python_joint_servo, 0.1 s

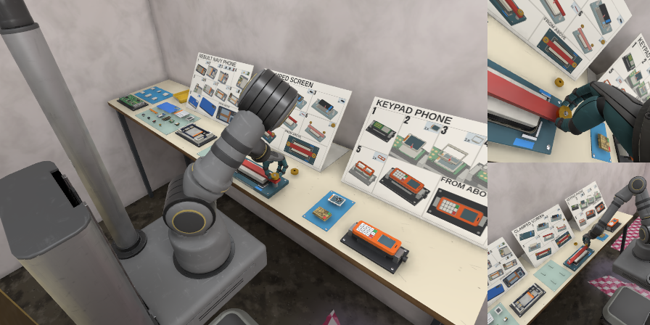R joints 39 39 68 134 77 -53 -60, 426 103 64, -1 1 -100, 95 -31 -1, 21, tips 14 22 104, 20 55 105, 6 57 105. Torso joints 565. Base. Camera -132 -418 680, 51 62 -59, 72 -68 -9
arm.servo_j([0.684, 0.679, 1.179, 2.339, 1.336, -0.933, -1.050])
arm.gripper.move(0.021)
arm.move_thumb(0.014, 0.022, 0.104)
arm.move_index(0.020, 0.055, 0.105)
arm.move_middle(0.006, 0.057, 0.105)
torso.move(0.565)
base.move(0.000, 0.000, 0.000)

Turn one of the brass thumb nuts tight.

arm.servo_j([0.428, 0.778, 1.089, 2.130, 1.631, -1.295, -0.713])
arm.gripper.move(0.006)
arm.move_thumb(0.014, 0.037, 0.100)
arm.move_index(0.019, 0.047, 0.103)
arm.move_middle(0.005, 0.049, 0.102)
